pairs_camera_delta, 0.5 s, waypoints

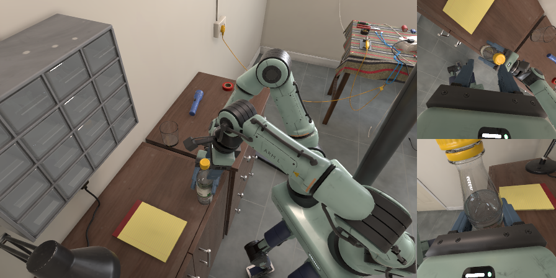R -17 164 859, -25 90 -36, -96 -20 18, 60. L 9 75 725, -23 53 82, -5 -84 53, 55. Camera 1668, 0 -68 -74

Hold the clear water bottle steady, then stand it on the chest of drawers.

R: position x=+8 y=+9 z=-9 rotation rx=+0.0 ry=-1.7 rz=-1.8 grip=-3 | L: position x=-13 y=-16 z=+24 rotation rx=-5.6 ry=+5.6 rz=+3.6
